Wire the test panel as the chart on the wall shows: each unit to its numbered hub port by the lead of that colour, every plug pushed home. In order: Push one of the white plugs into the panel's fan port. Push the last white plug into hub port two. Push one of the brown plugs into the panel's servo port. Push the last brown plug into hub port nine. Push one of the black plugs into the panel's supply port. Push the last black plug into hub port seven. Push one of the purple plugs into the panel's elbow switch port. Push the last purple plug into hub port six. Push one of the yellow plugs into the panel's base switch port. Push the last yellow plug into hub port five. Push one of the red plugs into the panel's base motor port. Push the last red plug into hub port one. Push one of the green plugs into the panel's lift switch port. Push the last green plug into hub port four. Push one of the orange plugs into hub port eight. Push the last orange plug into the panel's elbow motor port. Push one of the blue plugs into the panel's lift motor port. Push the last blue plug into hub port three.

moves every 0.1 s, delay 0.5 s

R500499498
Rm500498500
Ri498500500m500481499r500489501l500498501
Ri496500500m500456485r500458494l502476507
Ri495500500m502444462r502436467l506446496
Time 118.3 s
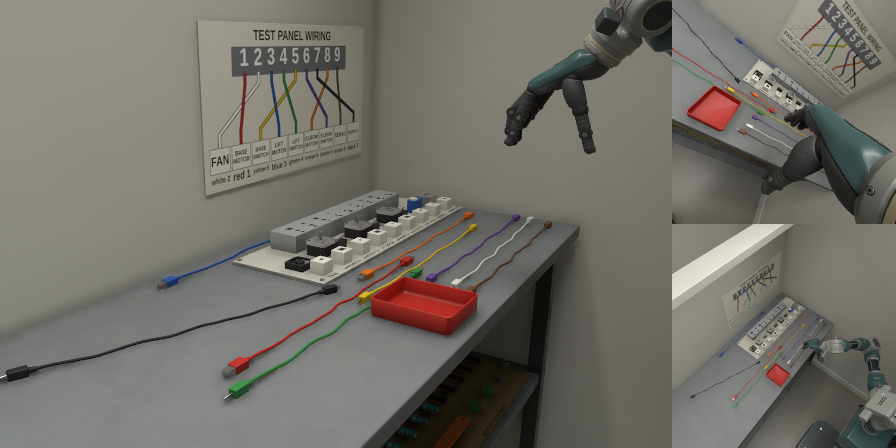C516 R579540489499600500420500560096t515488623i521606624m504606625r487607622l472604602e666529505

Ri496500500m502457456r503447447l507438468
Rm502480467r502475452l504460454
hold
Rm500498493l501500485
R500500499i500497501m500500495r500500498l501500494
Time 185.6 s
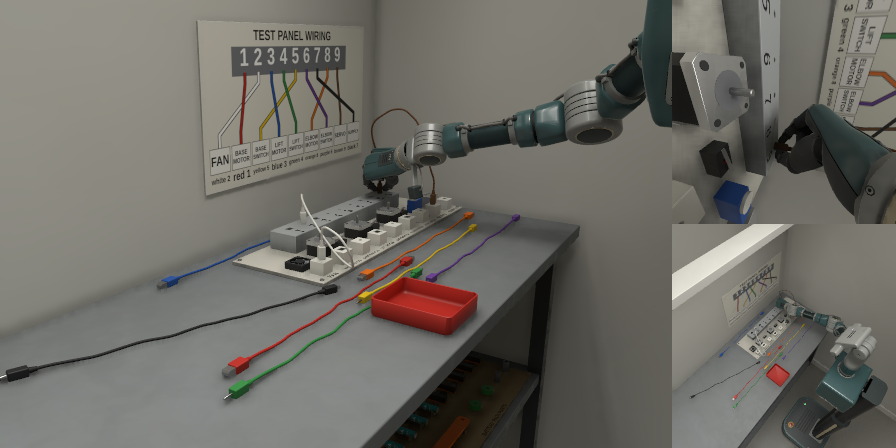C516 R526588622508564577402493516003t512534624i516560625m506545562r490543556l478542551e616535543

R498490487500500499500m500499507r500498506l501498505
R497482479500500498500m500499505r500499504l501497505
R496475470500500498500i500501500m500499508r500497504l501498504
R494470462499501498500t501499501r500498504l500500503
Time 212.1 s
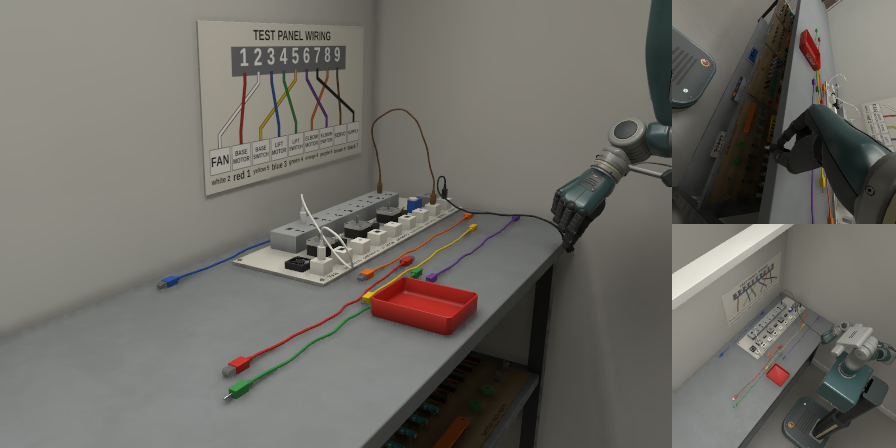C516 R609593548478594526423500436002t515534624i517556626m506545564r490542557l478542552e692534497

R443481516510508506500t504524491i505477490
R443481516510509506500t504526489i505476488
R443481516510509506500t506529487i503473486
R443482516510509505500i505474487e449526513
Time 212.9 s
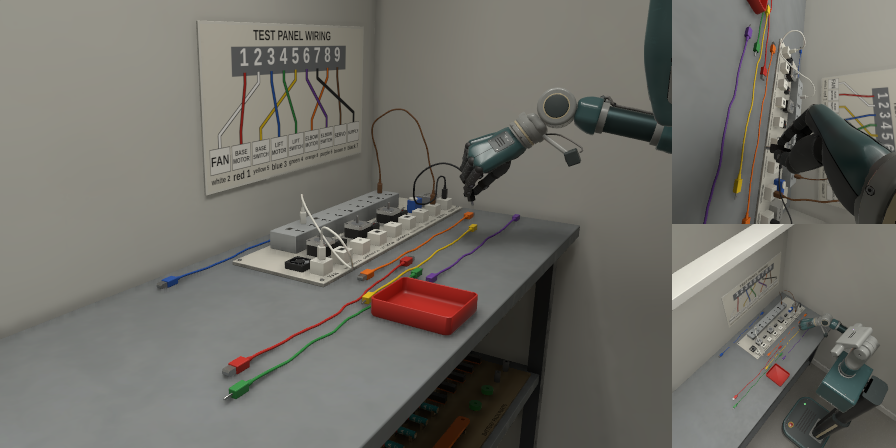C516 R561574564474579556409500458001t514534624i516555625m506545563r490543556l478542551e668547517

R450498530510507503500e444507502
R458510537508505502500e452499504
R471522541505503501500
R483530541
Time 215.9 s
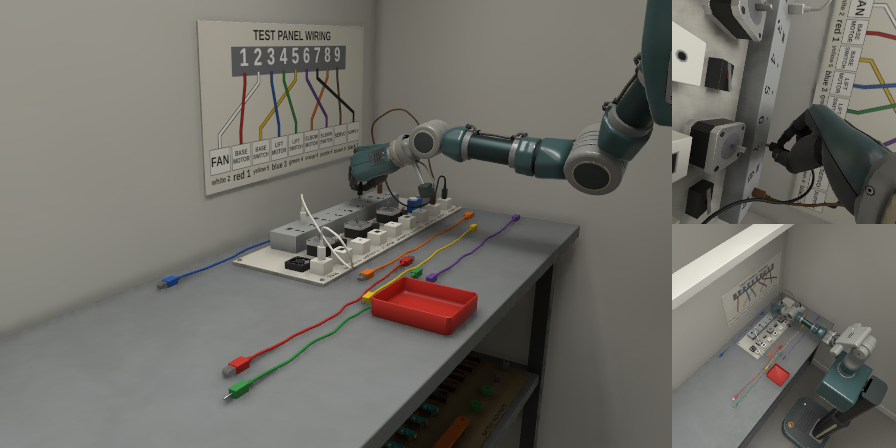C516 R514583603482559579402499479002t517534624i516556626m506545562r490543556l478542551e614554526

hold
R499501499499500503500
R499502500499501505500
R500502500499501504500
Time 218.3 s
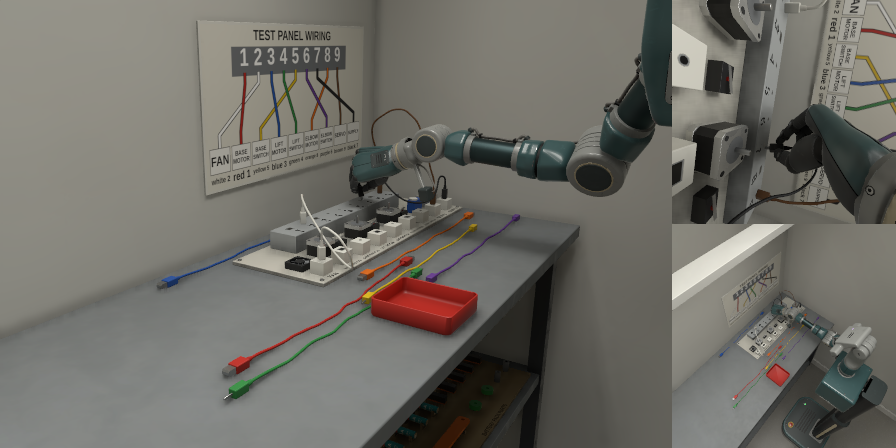C516 R514584603480559578402493480001t515535624i519556626m506545562r490543556l478542551e615554525

R499497498501500497500
R499495498502500494500t500513496i501486495
R499495498502500495500
hold
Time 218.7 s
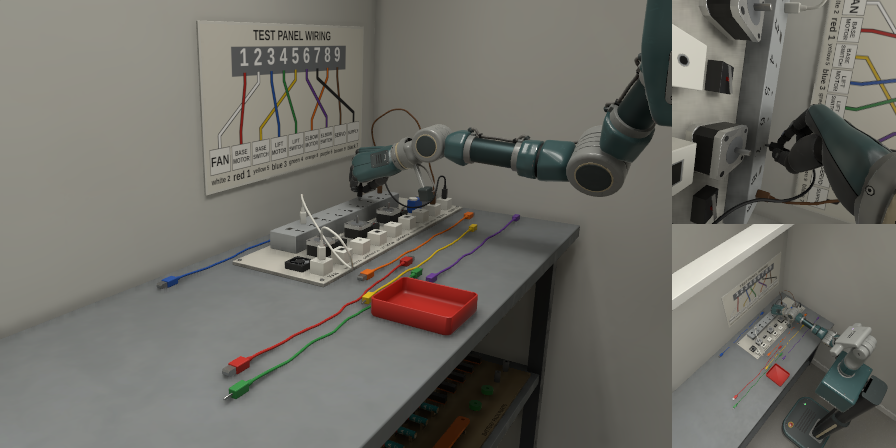C516 R514584603480559578402493480001t518535624i517556626m506545562r490543556l478542551e615554525

hold
R501499499
hold
R502501499499499503500
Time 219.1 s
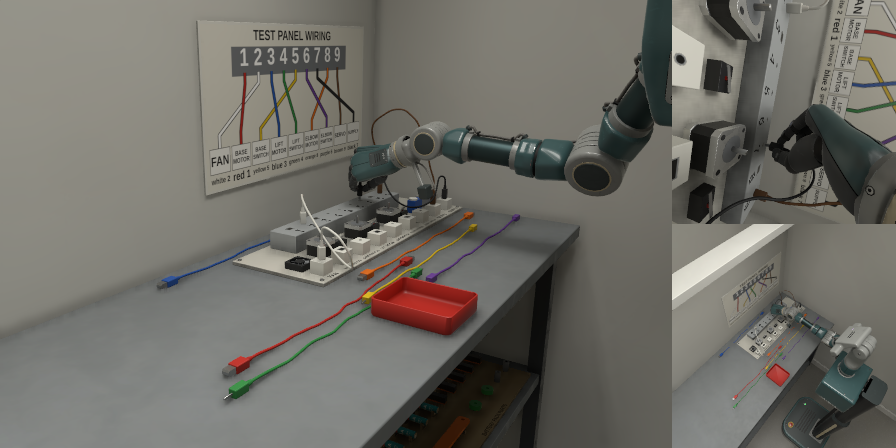C516 R514583603483559579402499480001t517534624i516556626m506545562r490543556l478542551e613554525

R503504499498499506500
R503506499498500505500
R501506498
R500505498
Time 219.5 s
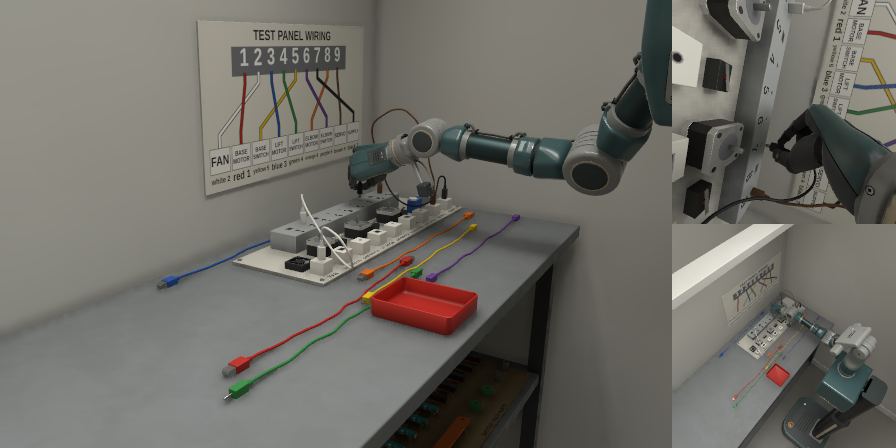C516 R514583603484559579402500480002t516534624i516556626m506545562r490543556l478542551e613554525

Rt502515495i503485494
Rt503517494i503482493
Rt504520493i504479492
R501503499t505524490i505476489
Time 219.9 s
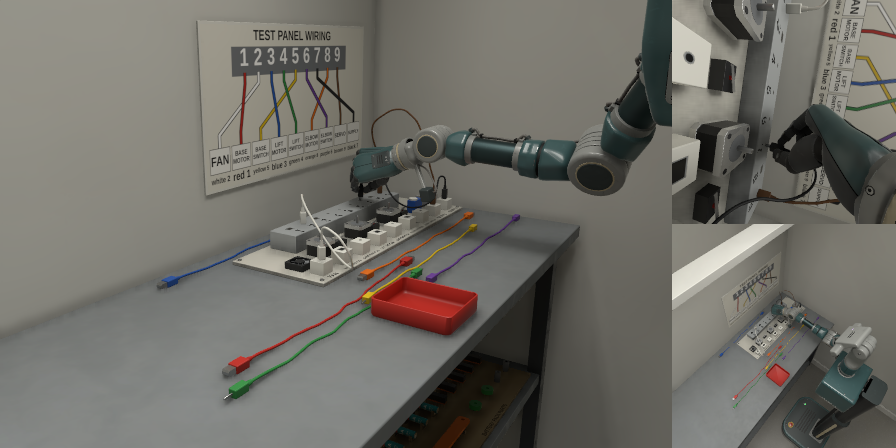C516 R514584603479559578402493479001t516534624i516556626m506545562r490543556l478542551e615554526

R501500499t505526489i506473487
R501497499t505527488i506472486
R501495499
R500494499t504524490i505475488
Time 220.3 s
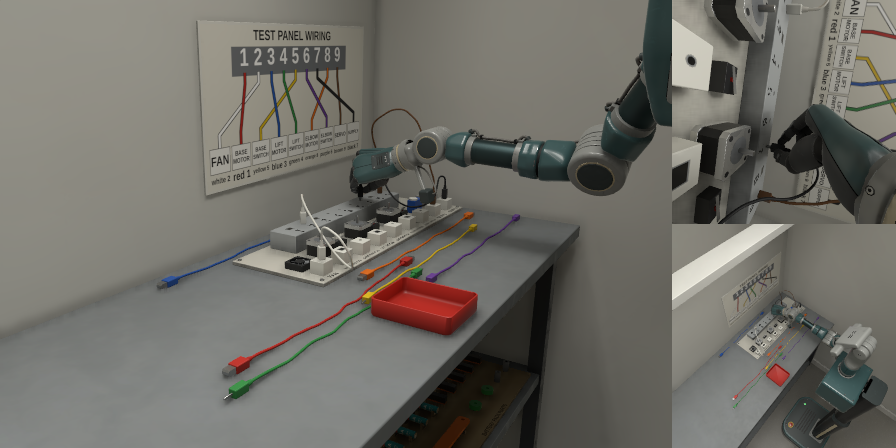C516 R514585603479559578402493479001t515535624i516556626m506545562r490543556l478542551e615554525

R500495498t502516494i503483493
Rt502512496i502487495
Rt502513496
hold
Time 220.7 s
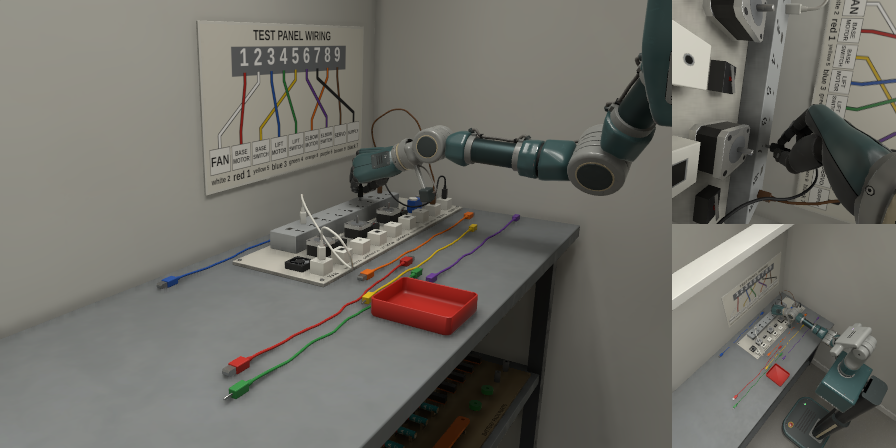C516 R514584603479559578402493480000t516535624i516556626m506545562r490543556l478542551e615554526

hold
R501499497501500500500
R501500495
hold
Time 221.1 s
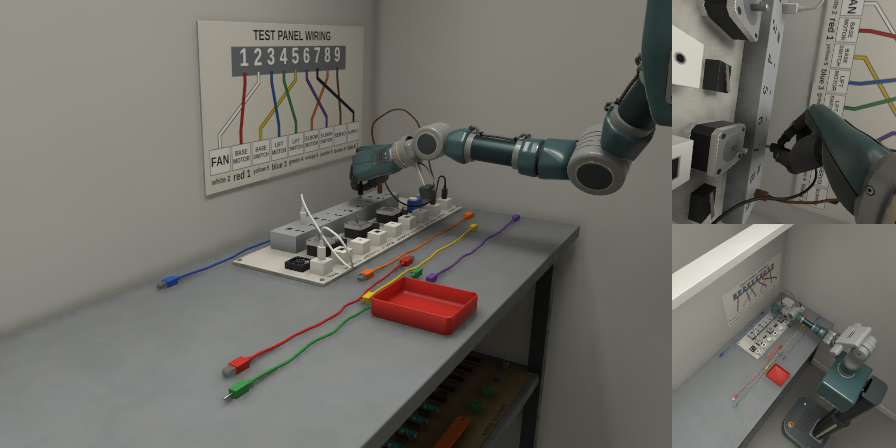C516 R514583603479559578402493480001t516534624i516556626m506545562r490543556l478542551e615554526

hold
hold
R500501499
R500504499500501501500
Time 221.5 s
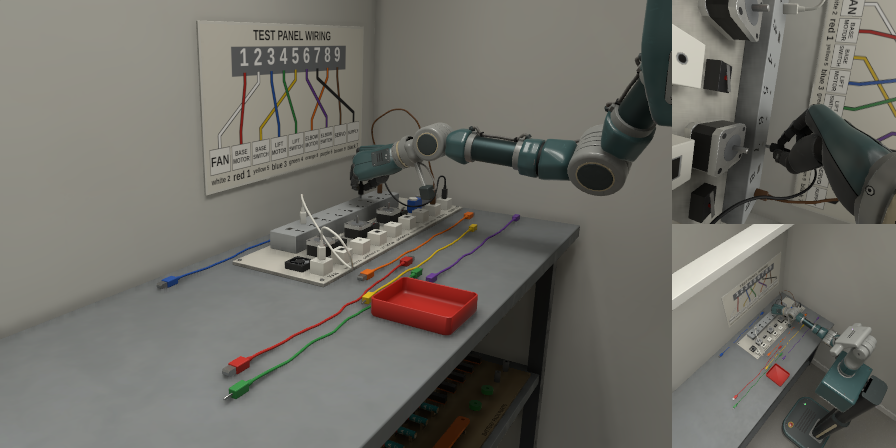C516 R514583602479559578402493479002t515534624i516556626m506545562r490543556l478542551e616554525

R500505498
R500505498
hold
Rt503517495i503484494
Rt504519493i504482492
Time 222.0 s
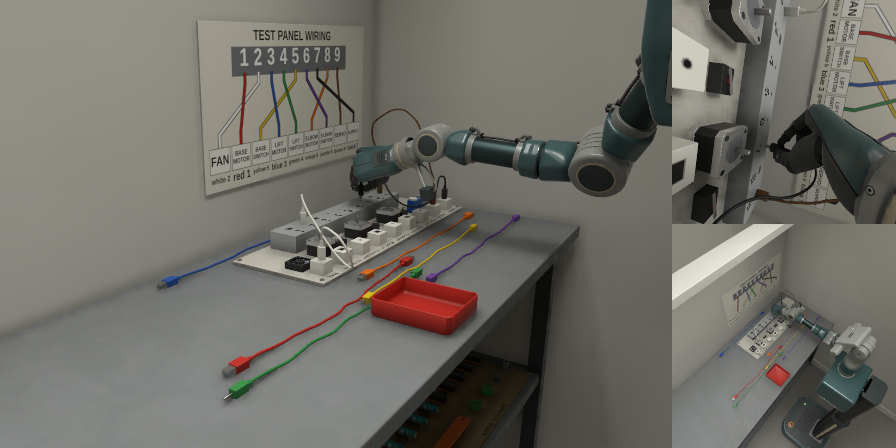C516 R514584602480559578402493480002t515534624i516556626m506545562r490543556l478542551e616555525

Rt504522492i504479491
R501502499t505524490i503476488
Rt505526489i500473487
Rt507527488i504473486
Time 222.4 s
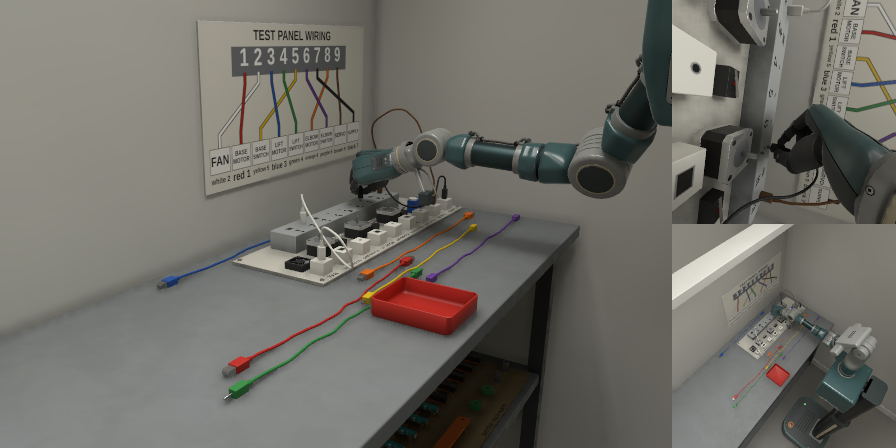C516 R514585602480559578402492480001t514534624i516556626m506545562r490543556l478542551e615555524

Ri505473487
hold
R501501499
R501503499
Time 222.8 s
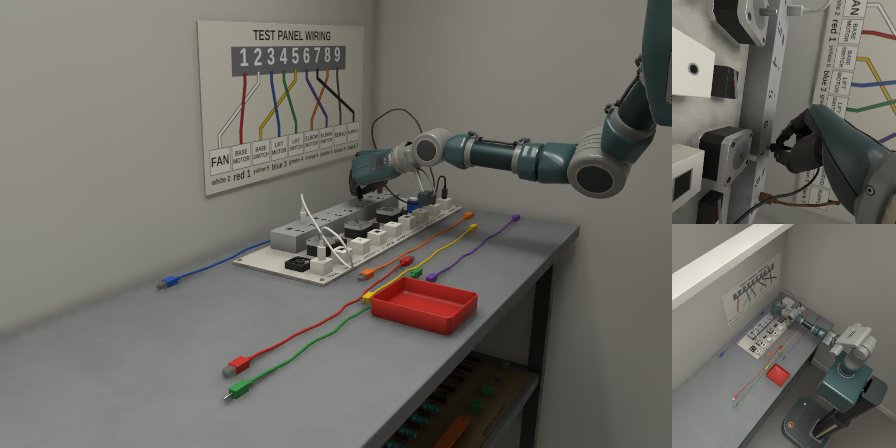C516 R514586602479559578402492480000t513535624i516556626m506545562r490543556l478542551e615555524

hold
hold
hold
R501500499t508524490i504474488
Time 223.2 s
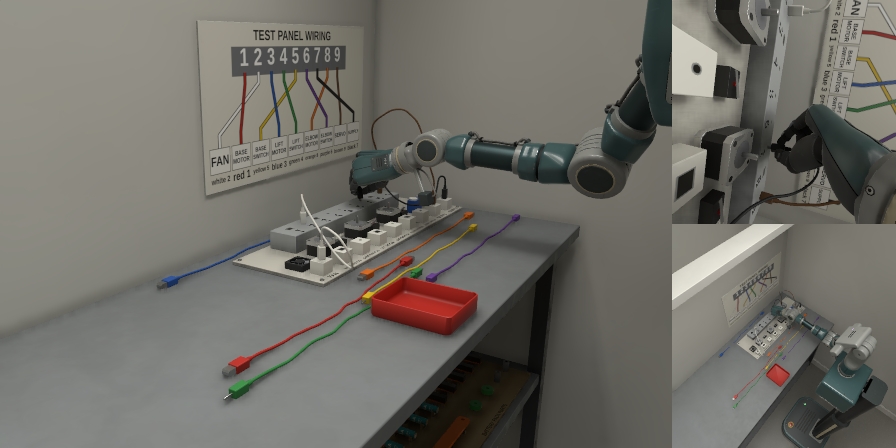C516 R514585602479559578402492480000t514536624i517556626m506545562r490543556l478542551e615555524

R501497499t508521492i503478490e500501500
R501495499t508519493i503480492e500501500
R501494499t506515495i501484494e500499501
R501494499t504508497i500490496e500498501
Rt502508498i501492497
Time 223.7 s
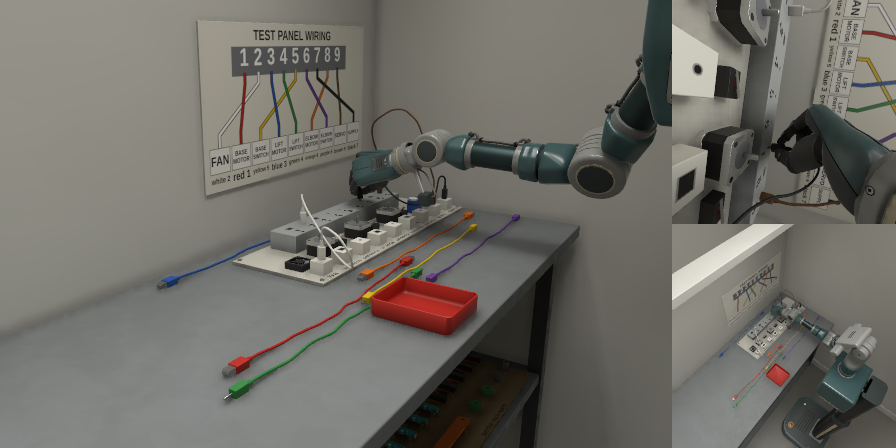C516 R514586602479558578402492480000t513536624i517556626m506545562r490543556l478542551e615555524

Rt501507498i501493498m500500501
Rt499507498m500499502r500500501l501500501
Rr500499501
Rm500499502r500499502l501499502
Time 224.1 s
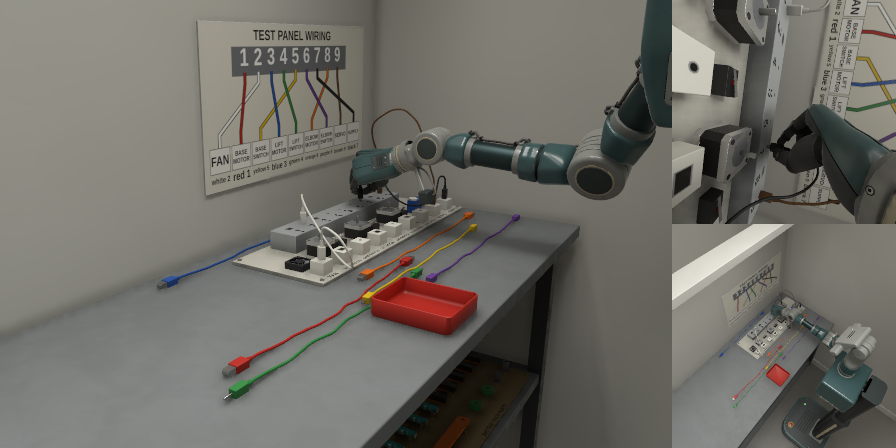C516 R514584602480559578402493480001t517535624i516556626m506545562r490543556l478542551e615555524

hold
hold
R501498499501499498500t501510497i502489496
R501497500501499496500t501513496i503486495m500501499r500500499l500501499
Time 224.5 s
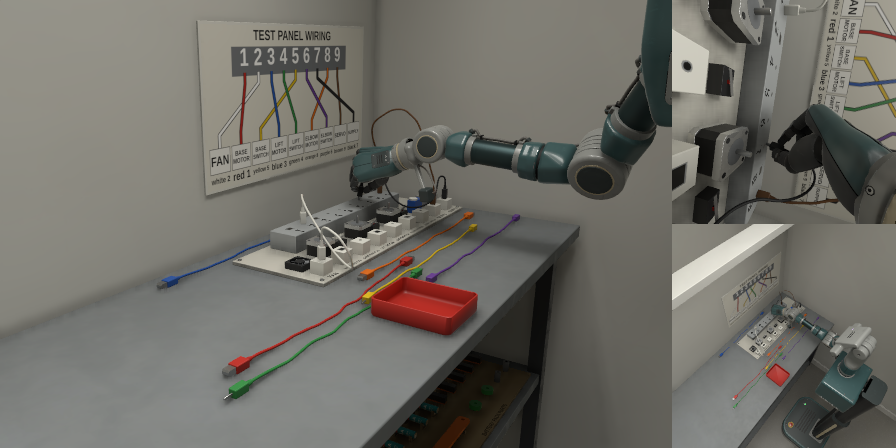C516 R514584602480559578402492480002t517534624i516557626m507545564r490543556l478542551e615555524

Rr500501498
Rt500514496i502486495m500501498
Rl500500499
hold
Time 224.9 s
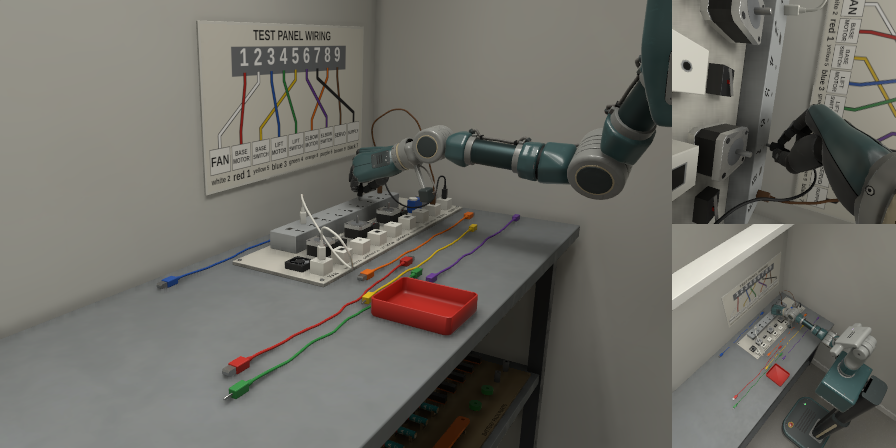C516 R514584602480559578402493480001t517534624i516557626m507544565r490542558l479541553e615555524

hold
R499501498501500499500
R499503498
R499504498500501499500
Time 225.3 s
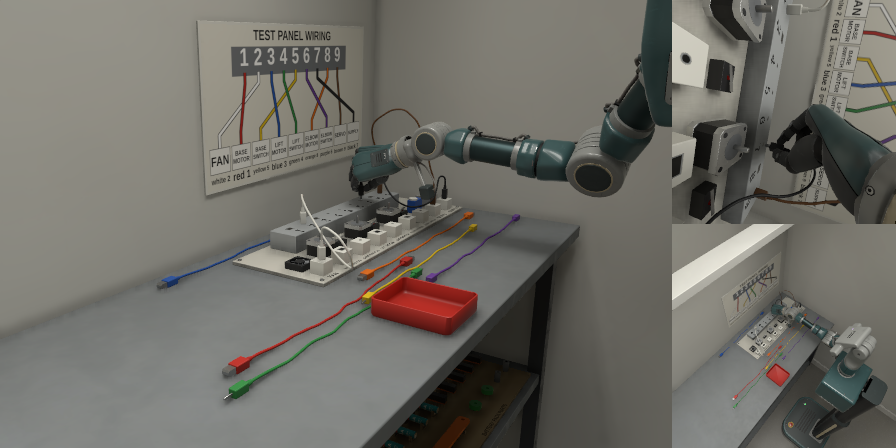C516 R514583602481559579402496479001t516534624i517556626m507545564r490543557l478542552e615554525

R500504499
R501503499
Rt503515495i503484494
Rt503518494i503482493
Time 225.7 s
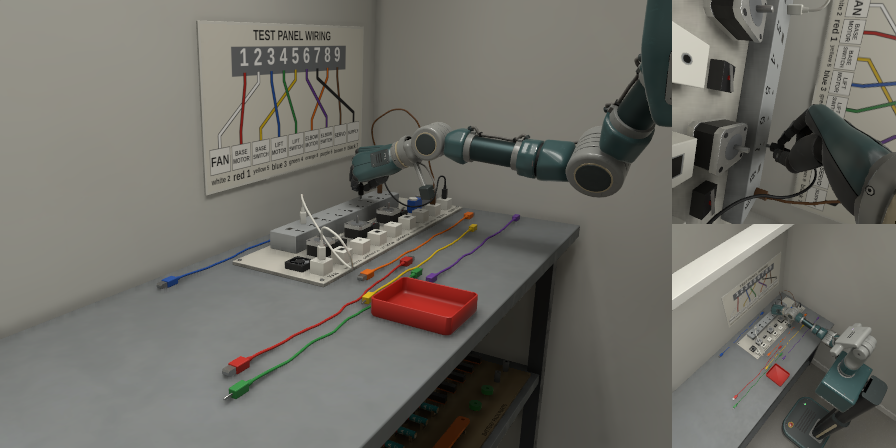C516 R514584602482559579402497479001t516534624i516556626m507545563r490543556l478541551e614554525

Rt504520492i504479491
Rt504523491i504477489
R501502499
R501503499t504522492i504477490
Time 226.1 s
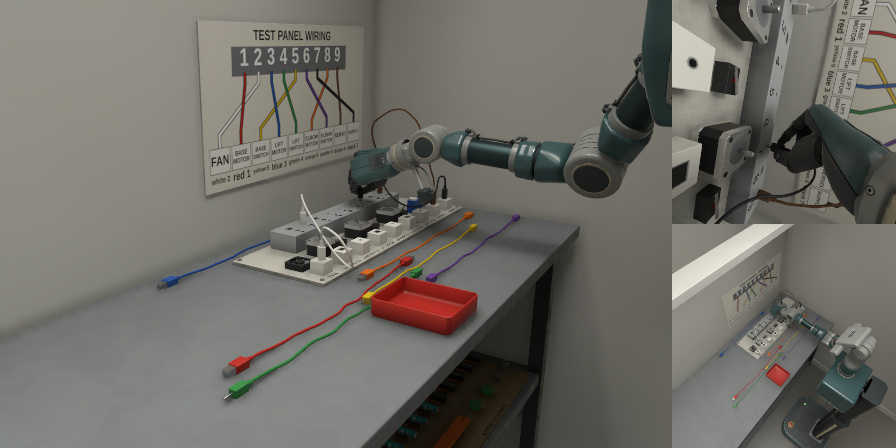C516 R514585602482559579402497480001t515535624i516556626m507545563r490543556l478541551e614555524

R501504499t504520493i503478491
hold
Rt505518493i503479491
Ri503480492
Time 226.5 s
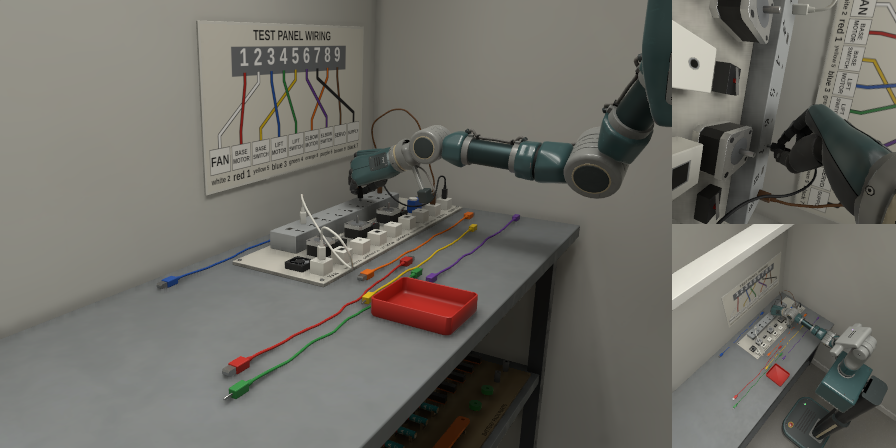C516 R514585602482559579402497480000t515535624i516556626m507545563r490543556l478541551e614555524

Ri503481492
Rt505517494
Ri496480490
Rt508518494i504482493
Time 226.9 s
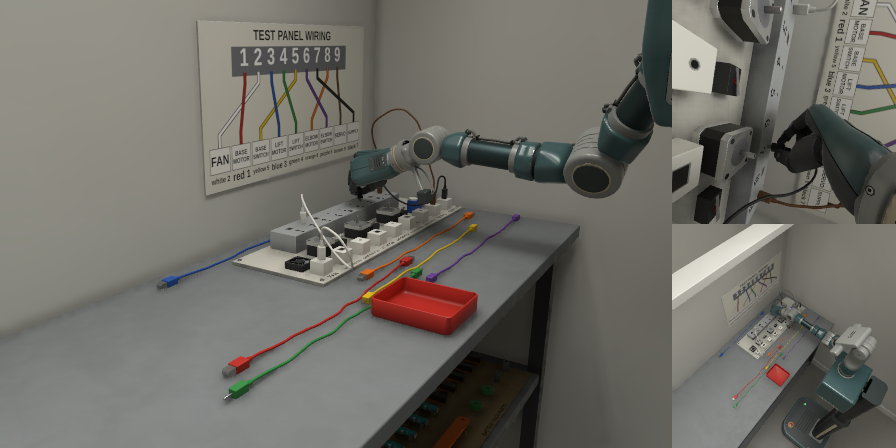C516 R514586602482559579402497480000t514535624i516556626m507545563r490543556l478541551e613555524

hold
hold
hold
hold
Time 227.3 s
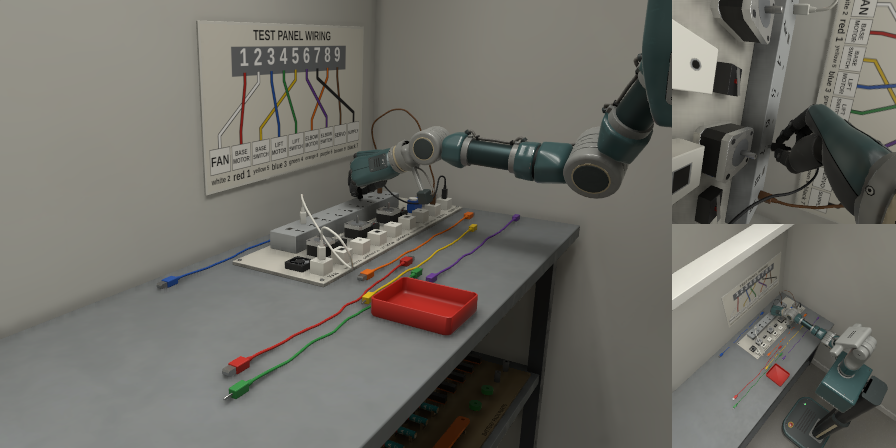C516 R514586602482559579402497480000t513535624i516556626m507545563r490543556l478541551e613555524

hold
R501498499t506516495i501482493
R501494499t507515495i501483493
R500492499t506512496i500486494
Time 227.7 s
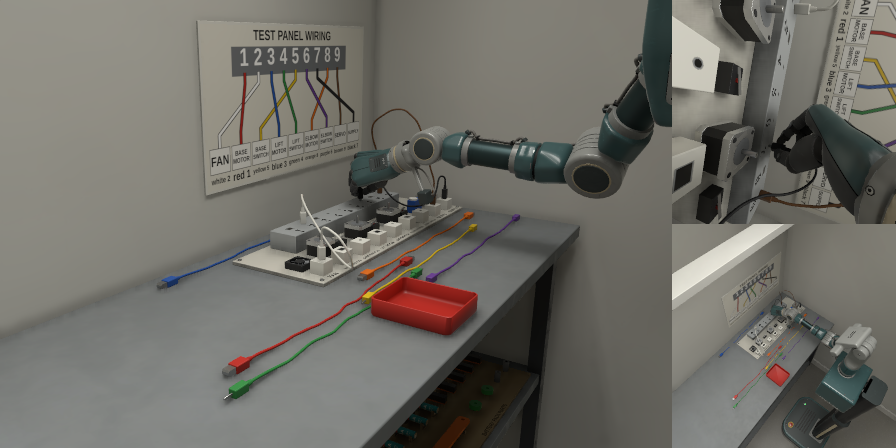C516 R514586602482559579402497480000t515535624i518556626m507545563r490543556l478541551e613555524

R500491498t504511497i500488496
R500492498t502513496i501488496
Rt500512496i501491497
Rt498507498i501493498
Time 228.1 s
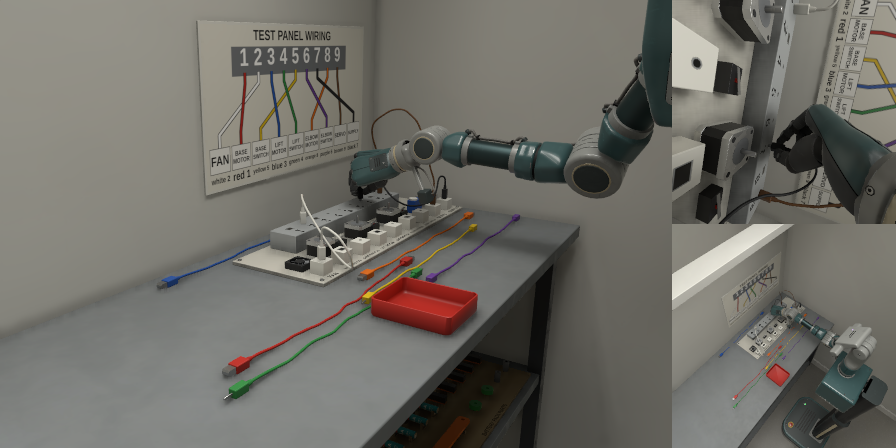C516 R514585602483559579402498480001t516535624i517556626m507545563r490543556l478541551e614555525

Rm500499501r500500501l501500501
Rm500499502r500499501
Rt498506498r500499502l501500502
hold
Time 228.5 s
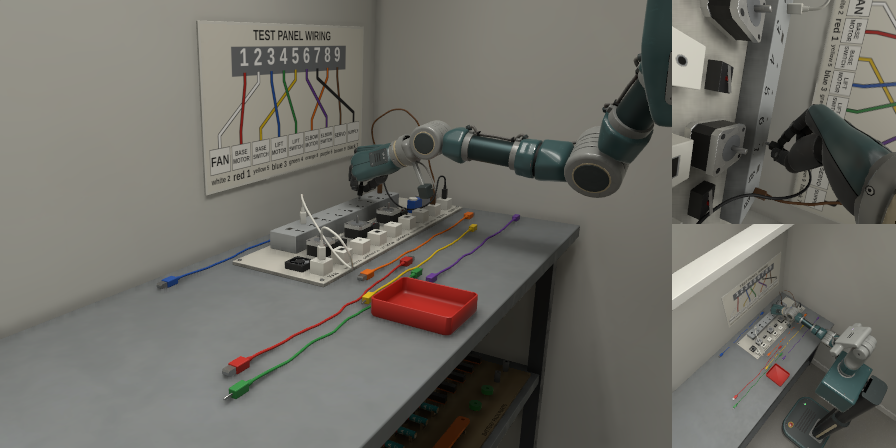C516 R514583602483559579402497480001t519534624i516556626m507545563r490543556l478541551e614554525

hold
hold
hold
R500500497501499498500t500509498i501491497m500500501l500499500
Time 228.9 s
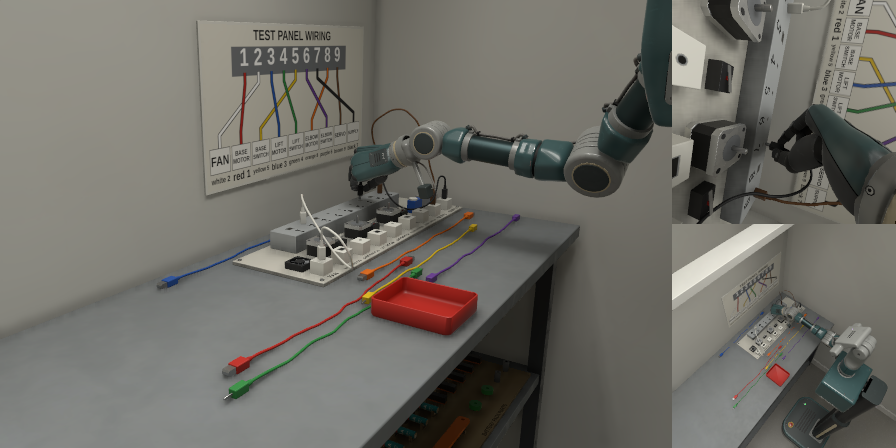C516 R514583602483559579402498480001t517534624i516557626m507544564r490542557l479541552e614554525

R500502497501499496500t501513496i503487495
R500505498t501514496i503486495m500500499r499501498l500500499
R500507498i503485495m500501498
Rl500501498
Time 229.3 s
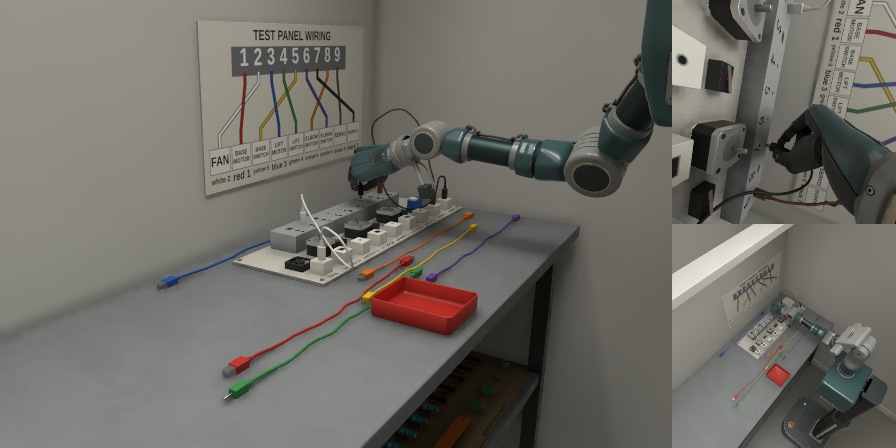C516 R514583602483559579402498480002t516534624i516556626m507544565r490542558l479541553e614554525

Rt502516495i502482493
R502503499500500499500t502519493i502479491m500500499r500500499
Rt503522492i503476489
Rt503524490i502474487
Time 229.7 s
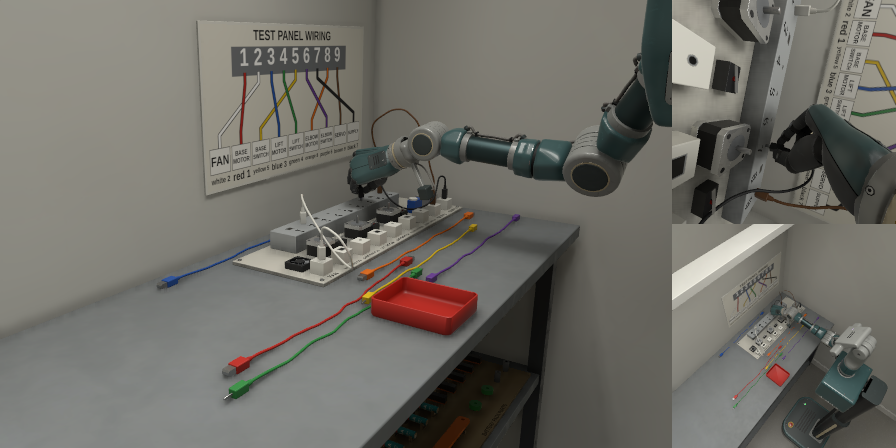C516 R514585602484559579402501479001t516535624i517556626m507544564r490543557l478541552e613554525

Rt504528488i503471485
R502503499
R502504499
hold
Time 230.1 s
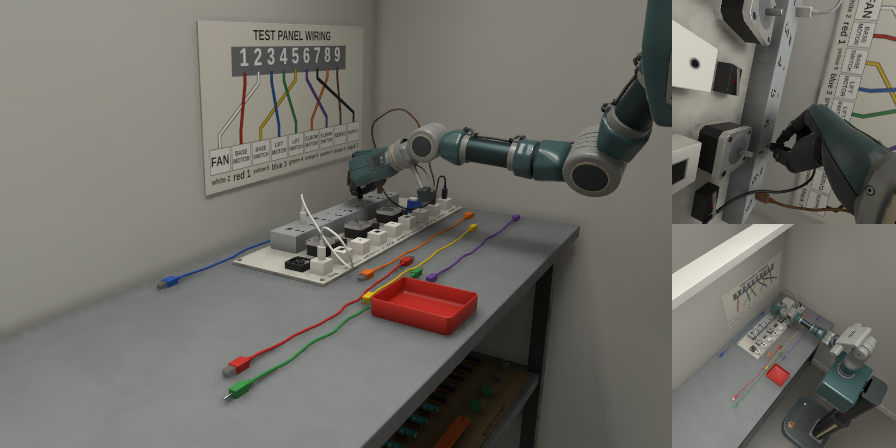C516 R513585602484558580402501479000t515535624i519556626m507545563r490543556l478542551e613554525

hold
R503504499t505526489i505473487
Rt505524490i505475488
R503504499t505522492i504477490
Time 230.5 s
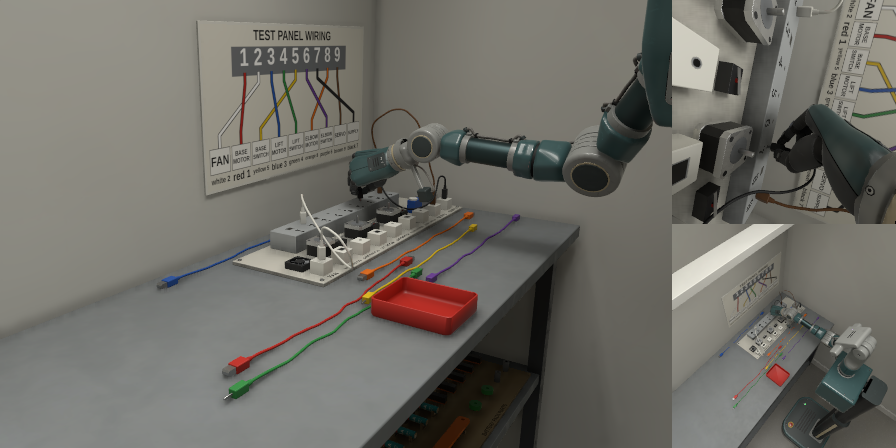C516 R514585602484558580402501479000t515535624i516555626m507545563r490543556l478542551e613554525

Rt504521492i504478490
Rt504520493i504479491
Rt504519493
Ri504480492
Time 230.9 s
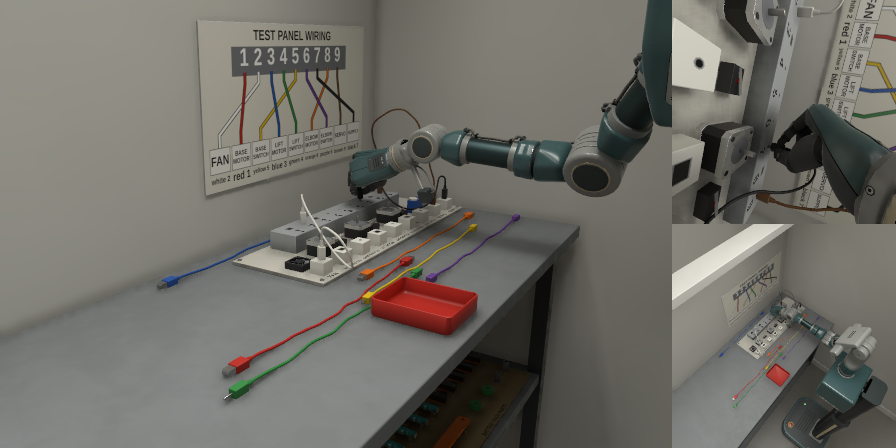C516 R514586602484558580402501479000t515535624i516556626m507545563r490543556l478542551e613554525

Rt504518494
R502505500
hold
R503505499
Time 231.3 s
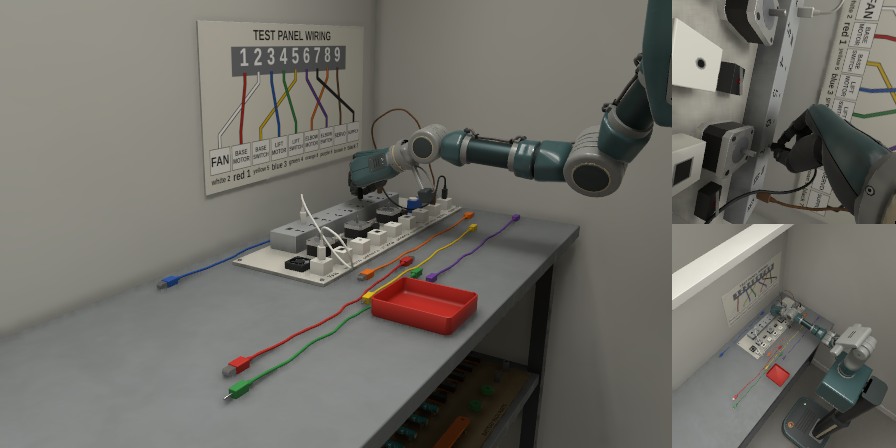C516 R514586602484558580402501479000t515535624i516556626m507545563r490543556l478542551e613554525

hold
hold
hold
R502506500500500500500t504520493i504478491
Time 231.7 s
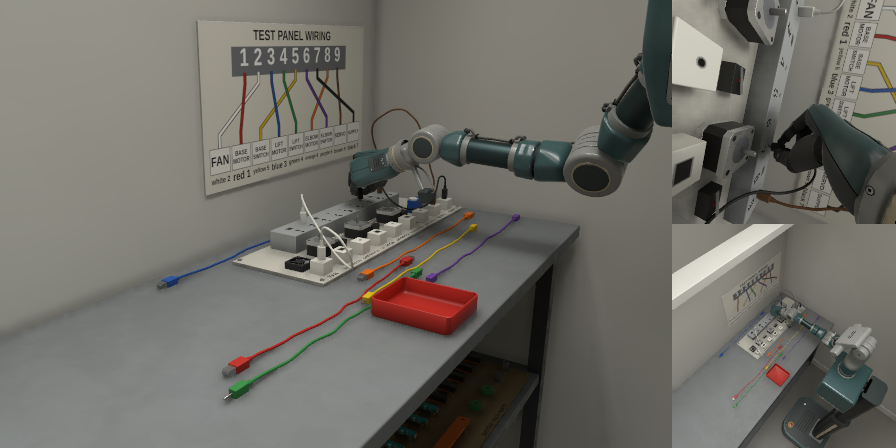C516 R514586602484558580402501479001t515535624i516556626m507545563r490543556l478542551e613554525

R503509500499500502500t504521492i504478490
R504510499498501503500t505521492
R504511499498501503500i504477490
R503511500499500502500
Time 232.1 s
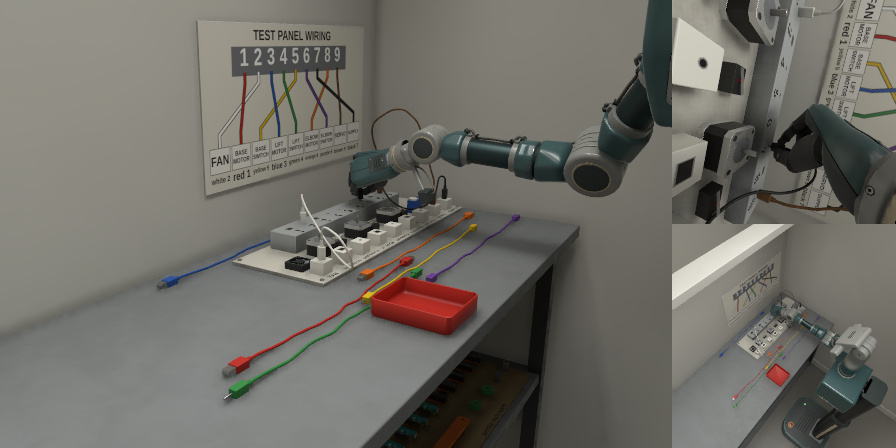C516 R514586602484558580402501479001t515535624i516556626m507545563r490543556l478542551e613554525

R504512500499500501500
hold
R503509499
R502510499
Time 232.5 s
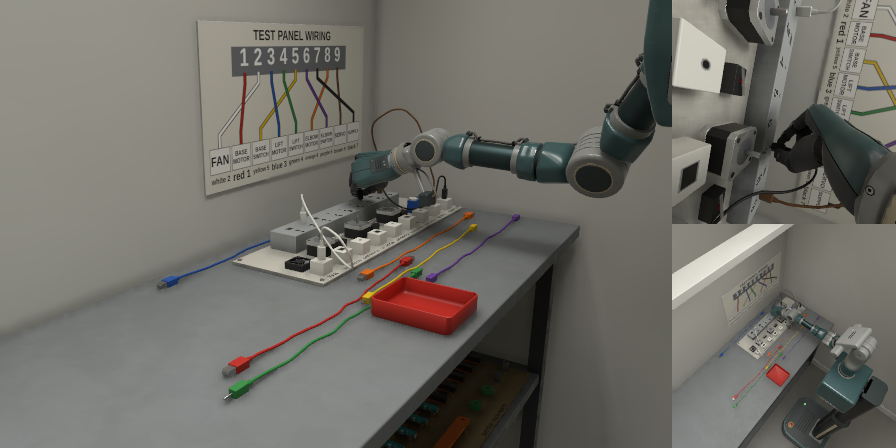C516 R514586602481558579402495480000t514536624i517556626m507545563r490543556l478542551e614555524

R502510499499500498500
hold
hold
R502505499t504510497i502488496
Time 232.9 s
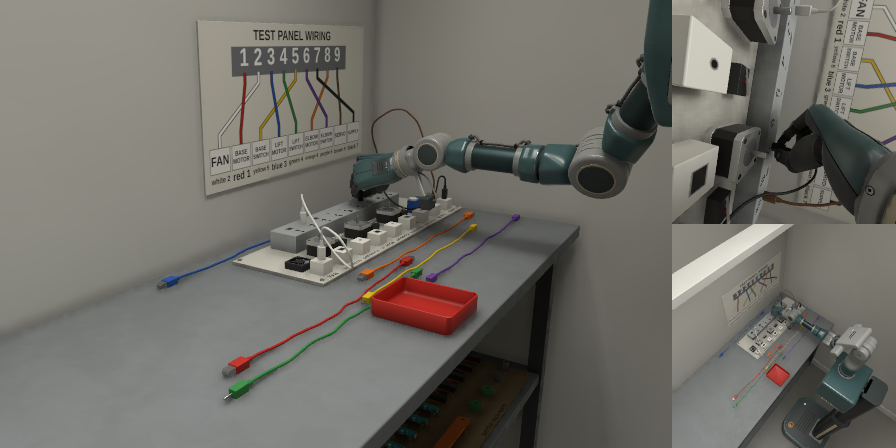C516 R514587602479557579402493479000t514536624i516556626m507545563r490543556l478542551e615555524

R502502499t501500500i500499500
R502500499t500499500i500501500
R502499499t500499500i500501500
Rt500498500i500501500
R501498498t500497500i500502500
R501498498t500493500i499508499m500498503r500499502l500499503
